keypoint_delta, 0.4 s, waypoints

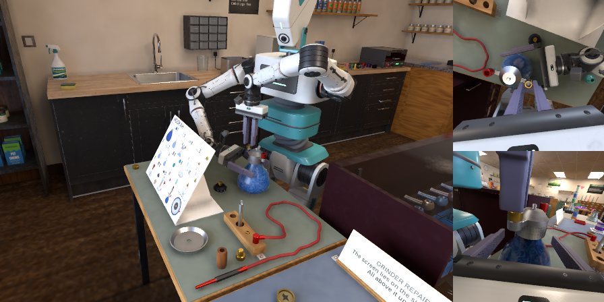R 157 590 1121, 83 15 -54, -54 0 -84, 128. L 115 495 1181, 1 100 0, -81 0 58, 24. Base. Camera 687, 1 42 91, 100 -3 0

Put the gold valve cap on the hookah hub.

R433488540499500501499500501 L499444500502500501499500498 B500500500
